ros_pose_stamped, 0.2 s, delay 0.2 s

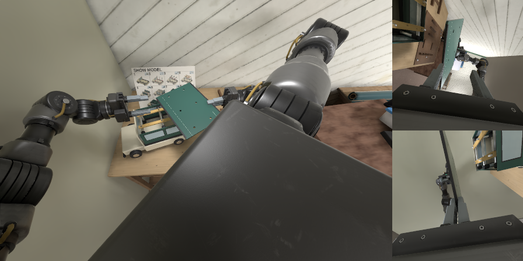R 315 -440 332, 60 80 -1, -1 -1 -100, 5. L 487 -230 384, -52 -83 -17, -5 -17 98, 60. Base. Head -52 57. Camera 93 -55 788, 33 -42 -84, -79 -62 0
right_pose: {position: {x: 0.3146, y: -0.4403, z: 0.3319}, orientation: {x: -0.675, y: 0.224, z: -0.219, w: 0.668}}
right_gripper: {position: 0.0046}
left_pose: {position: {x: 0.4870, y: -0.2304, z: 0.3844}, orientation: {x: 0.741, y: -0.193, z: -0.193, w: 0.613}}
left_gripper: {position: 0.0599}
base: {forward: 0.0000, left: 0.0000, turn_left: 0.000}
head: {pan: -0.908, tilt: 1.003}

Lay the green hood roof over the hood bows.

right_pose: {position: {x: 0.3142, y: -0.4400, z: 0.3316}, orientation: {x: -0.673, y: 0.222, z: -0.222, w: 0.670}}
right_gripper: {position: 0.0000}
left_pose: {position: {x: 0.4739, y: -0.2507, z: 0.3436}, orientation: {x: 0.688, y: -0.198, z: -0.197, w: 0.670}}
left_gripper: {position: 0.0439}
base: {forward: 0.0001, left: -0.0002, turn_left: 0.000}
head: {pan: -0.906, tilt: 1.002}
